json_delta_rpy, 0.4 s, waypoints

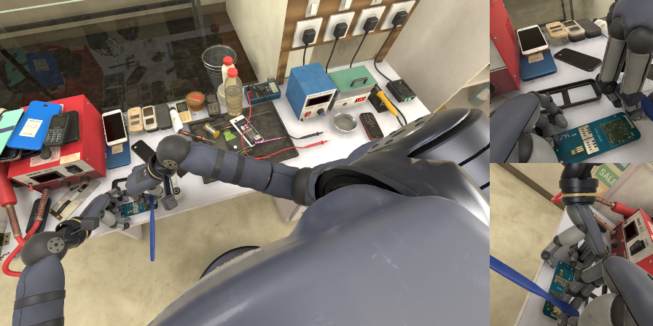R 422 52 52, 2 5 -100, 43 90 5, 7, tips 15 36 124, 24 58 125, 6 59 125, -10 43 56, -22 42 51. L 454 129 -3, -15 -45 -88, -95 31 0, 28, tips 16 -17 107, 16 -77 107, 6 -43 75, -10 -40 66, -22 -40 59. Base. Head -35 62. Camera 102 -36 661, 38 -27 -89, -58 -82 0

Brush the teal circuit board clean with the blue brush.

{"right": {"position": {"x": 9.5, "y": 25.3, "z": -14.1}, "rotation": {"roll": 0.4, "pitch": -0.2, "yaw": -0.2}, "grip": 0.00, "thumb": {"thumb_x": 2.3, "thumb_y": 15.8, "thumb_z": -5.9}, "index": {"index_x": -1.5, "index_y": -8.8, "index_z": -3.2}, "middle": {"middle_x": 0.0, "middle_y": -7.3, "middle_z": -3.7}, "ring": {"ring_x": -0.1, "ring_y": -0.2, "ring_z": -0.1}, "little": {"little_x": 0.7, "little_y": -0.8, "little_z": 0.5}}, "left": {"position": {"x": -0.6, "y": -0.7, "z": -1.1}, "thumb": {"thumb_x": -1.1, "thumb_y": 0.6, "thumb_z": 0.0}, "index": {"index_x": -0.6, "index_y": 0.4, "index_z": 0.5}, "middle": {"middle_x": 0.0, "middle_y": -0.7, "middle_z": -0.5}, "ring": {"ring_x": 0.0, "ring_y": 0.0, "ring_z": -0.1}, "little": {"little_x": 0.2, "little_y": 0.0, "little_z": -0.2}}, "base": {"forward": -0.1, "left": 0.0, "turn_left": 0.0}}
